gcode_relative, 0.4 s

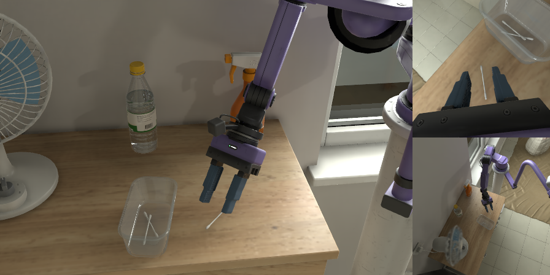R 257 323 45, -3 63 -78, 100 5 0, 40. Camera -112 820 624, 51 -64 -57, -78 -62 0

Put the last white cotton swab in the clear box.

G91 G1 X-0.2 Y-0.1 Z-23.1 A0.0 B0.0 C0.0 S24.0
